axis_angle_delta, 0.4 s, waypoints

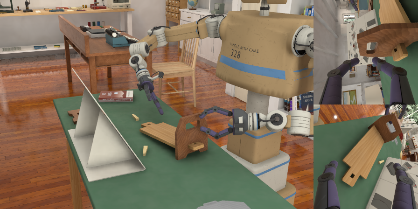R 458 -156 100, 13 81 -57, 64 37 67, 126, tips 0 -75 147, 0 74 147. L 468 162 137, 70 -71 -11, -5 10 -99, 29, tips 0 23 146, 0 -23 147. Base. Camera 1209 990 615, -52 -78 -35, -83 55 0

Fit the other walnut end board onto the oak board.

right position: -1.6 -10.1 1.3; rotation: -0.27 -0.83 0.49 37.4; thumb: 0.0 0.0 0.0; index: 0.0 -0.1 0.0
left position: -2.5 3.3 0.1; rotation: 0.66 0.69 -0.30 11.2; gripper: 2.9; thumb: 0.0 -0.1 0.0; index: 0.0 0.0 0.0
base: 0.0 0.0 0.0
